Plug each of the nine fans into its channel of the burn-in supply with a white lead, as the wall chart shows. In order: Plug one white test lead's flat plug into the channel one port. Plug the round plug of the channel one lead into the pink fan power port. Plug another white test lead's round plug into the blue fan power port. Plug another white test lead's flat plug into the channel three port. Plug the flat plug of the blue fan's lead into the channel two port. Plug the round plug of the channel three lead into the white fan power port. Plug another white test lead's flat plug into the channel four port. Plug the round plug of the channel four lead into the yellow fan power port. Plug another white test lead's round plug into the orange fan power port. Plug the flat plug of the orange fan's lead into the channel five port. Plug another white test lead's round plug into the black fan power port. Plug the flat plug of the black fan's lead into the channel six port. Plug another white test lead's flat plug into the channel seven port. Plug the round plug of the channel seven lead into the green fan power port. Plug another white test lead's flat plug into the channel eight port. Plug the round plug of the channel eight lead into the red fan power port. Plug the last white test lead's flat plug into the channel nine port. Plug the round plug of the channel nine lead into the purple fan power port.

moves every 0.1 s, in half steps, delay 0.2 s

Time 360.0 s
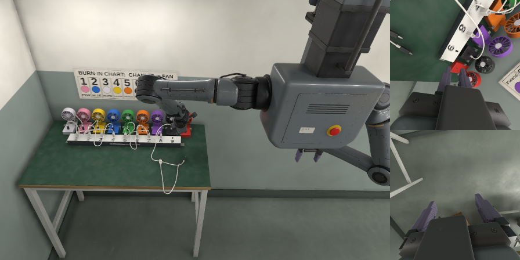C540 R666759510500600500600500505094e706702440 L492754554492585551462450578022e465639474

L513504489520500472500
L512504487518500472500
L514504486517500471500
L512506487517498471500
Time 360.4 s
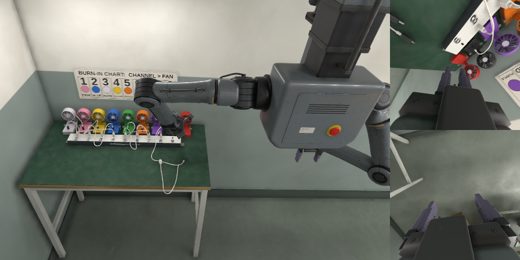C540 R666759510500600500600500505094e706702440 L495754551512576564449449570022e464639469

L511506488517498471500
L510504486520500472500
L509504484520500472500e508536506
L507506483517498471500
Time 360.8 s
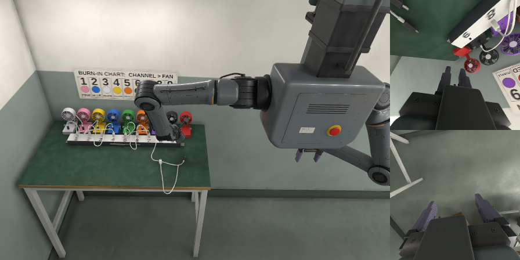C540 R666759510500600500600500505094e706702440 L498755548525564572439453563022e465642469

L503510480510494473500
L503514480501490474500
L503520478493486475500
L502528476488482477500
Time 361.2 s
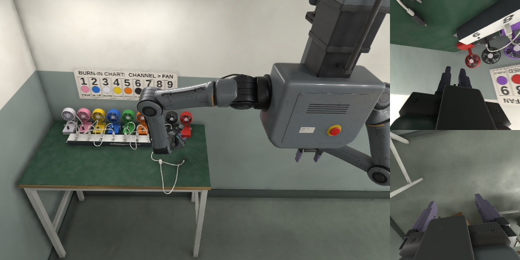C540 R666759510500600500600500505094e705702440 L499757544536548580426462556022e467650470

L500534475486482477500
L501540474486482477500
L499552473484480478500
L501562474483480481500
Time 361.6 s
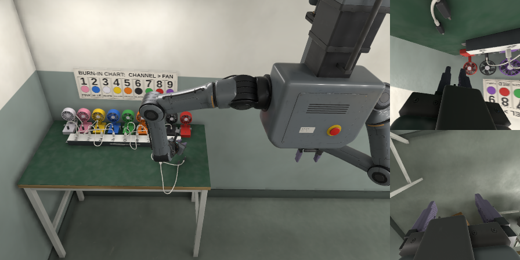C540 R666759510500600500600500505094e705702440 L499763538535548580414482548022e468656470

L503560480485484488500
L503552484489488493500
L501530491492494496500
hold
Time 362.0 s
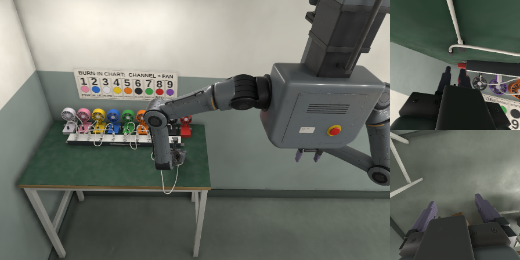C540 R666759510500600500600500505094e706702440 L500776533531553579407498537022e472664471

hold
hold
L509502497500496500500
L517506494502492499500
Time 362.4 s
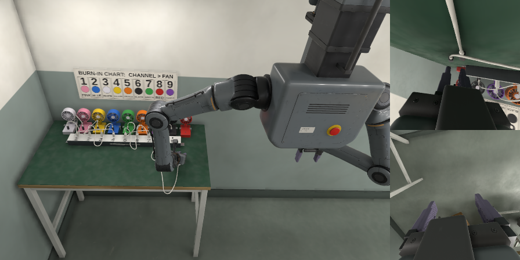C540 R666759510500600500600500505094e705702440 L500779532530555578407500536022e473667471

L517508494502492499500
L511510496501492502500
L504510499
L502512499500498500500
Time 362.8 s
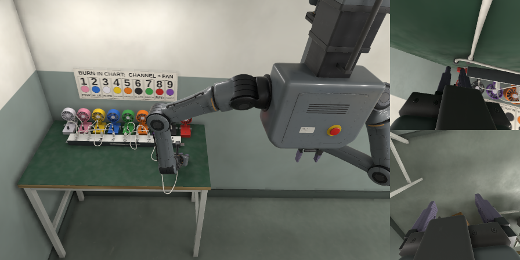C540 R666759510500600500600500505094e705702440 L503780531527554580405500532022e474669471

L500516500
L500518500
L500512500
L500504500
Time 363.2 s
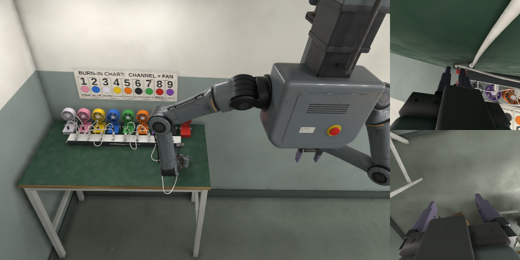C540 R666759510500600500600500505094e705702440 L503783531524554580404499529022e476672471

hold
hold
L500500500500500500478
hold
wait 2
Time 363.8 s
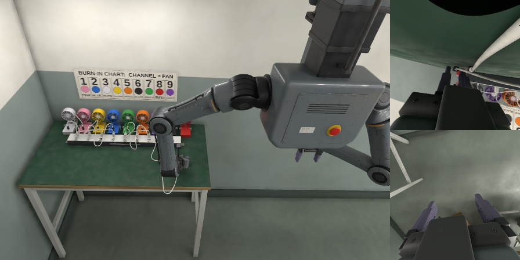C540 R666759510500600500600500505094e705702440 L503784531524554580404499529022e477673471

hold
hold
hold
hold
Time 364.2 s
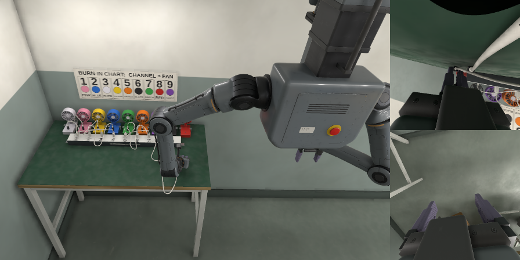C540 R666759510500600500600500505094e705702440 L503784531524554580404500529011e477673471

L499480498494502502500
L497458499489504504500
L497452503484506508500
L501458502478512510500
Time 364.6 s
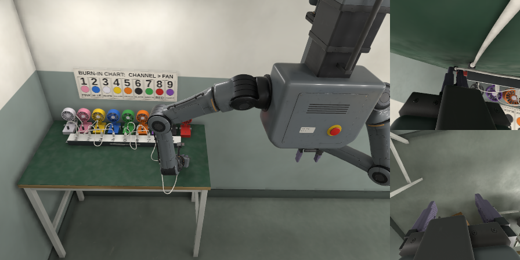C540 R666759510500600500600500505094e705702440 L503781531524557579405499530011e475671471

L504466505476514511500
L501472510475516513500
L503474514475516513500
L502476516473516514500
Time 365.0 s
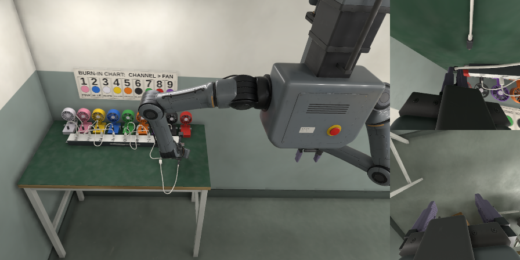C540 R666759510500600500600500505094e705702440 L503773532525571566408497538011e468654470

L500482519473516514500
L500484523475516513500
L500486525475516513500e502486529
L500490523473516514500
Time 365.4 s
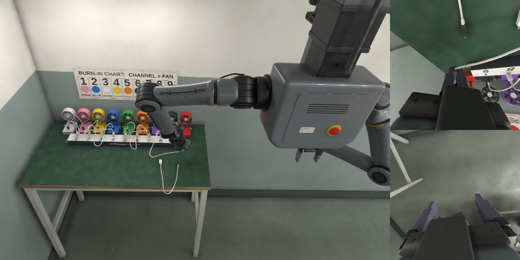C540 R666759510500600500600500505094e705702440 L503768536524585548413496550011e465644469

L500492523473514514500
L499494522476516515500
L500494523480520516500
L500494525486522514500
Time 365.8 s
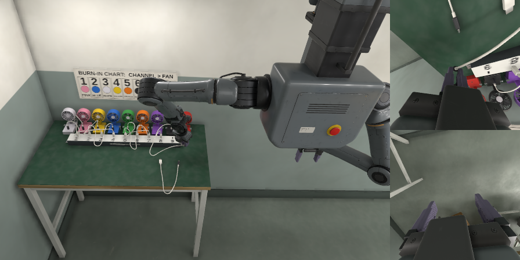C540 R666759510500600500600500505094e705701440 L504765541519594528420498561011e466643476

L500494525490526514500
L502494525491528516500
L503494527493528515500
L503496527492528513500
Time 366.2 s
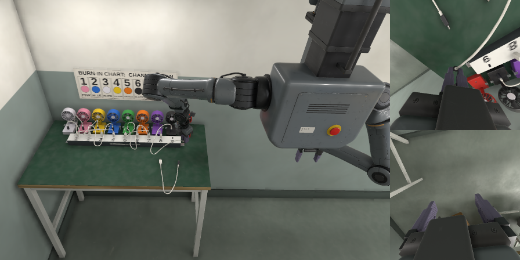C540 R666759510500600500600500505094e705701440 L503764546512598515433497575011e469644486

L501498527492528513500
L502496529492528513500
L504496528492528513500
L504496528495528515500
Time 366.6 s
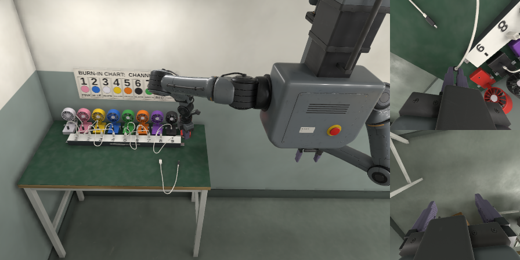C540 R666759510500600500600500505094e705701440 L504763552504600507452496588011e473644496

L502498529495528515500
L502498529492528513500
L504496530492528513500
L504498530493528515500
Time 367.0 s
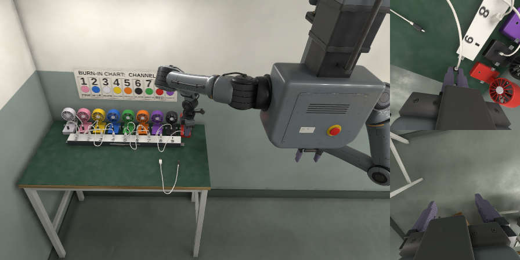C540 R666759510500600500600500505094e705701440 L504763559495600502473496596011e480645506

L502500529496526518500
L501500532498524520500
L503502533500522523500
L503504533502520525500
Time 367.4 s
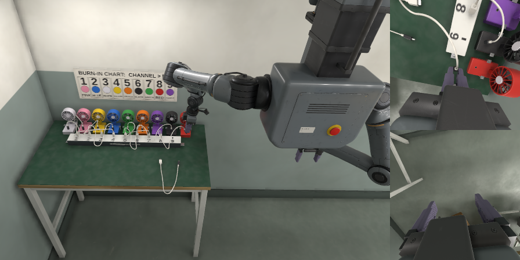C540 R666759510500600500600500505094e705701440 L505762565482598500494499600011e488645516

L504508535502520525500
L504512535502520525500
L504514535502522525500
L501516534502522525500
